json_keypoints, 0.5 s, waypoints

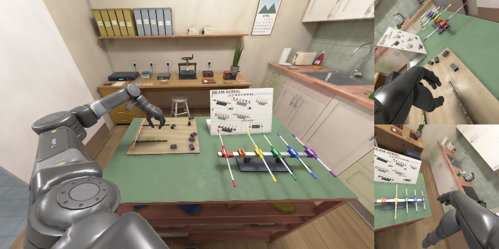R 444 -129 520, 0 0 -100, 100 0 0, 96, tips 15 -12 123, 21 106 124, 4 106 125, -13 107 122, -28 104 102. L 405 550 117, -3 3 -100, -63 78 5, 24, tips 15 -27 124, 24 -66 125, 6 -67 126, -10 -40 66, -21 -39 59. Base. Head 38 36. Camera 74 56 557, 62 50 -61, 62 -79 -2
{"right": {"points": [443.8, -129.3, 639.6, 386.0, -129.5, 519.5, 502.0, -129.4, 519.7], "thumb": [15.0, -12.0, 123.1], "index": [21.1, 105.6, 124.2], "middle": [3.9, 106.3, 125.3], "ring": [-12.5, 106.7, 121.6], "little": [-28.2, 104.4, 102.2]}, "left": {"points": [408.6, 545.5, 236.7, 391.0, 566.9, 117.9, 418.9, 532.4, 115.8], "thumb": [14.6, -27.0, 124.4], "index": [23.8, -66.1, 125.4], "middle": [6.0, -66.9, 125.6], "ring": [-9.6, -40.4, 65.8], "little": [-21.4, -39.0, 59.5]}, "base": [0.0, 0.0, 0.000], "head": [0.665, 0.630]}

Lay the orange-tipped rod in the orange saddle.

{"right": {"points": [443.6, -129.2, 639.7, 385.8, -129.4, 519.6, 501.8, -129.3, 519.8]}, "left": {"points": [359.4, 647.9, 215.1, 335.7, 676.6, 98.9, 363.6, 642.2, 93.2], "thumb": [14.5, -27.1, 124.3], "index": [23.8, -66.1, 125.3], "middle": [5.9, -67.3, 125.5], "ring": [-9.7, -40.2, 65.1], "little": [-21.6, -39.1, 58.8]}, "base": [0.1, -0.1, 0.000]}
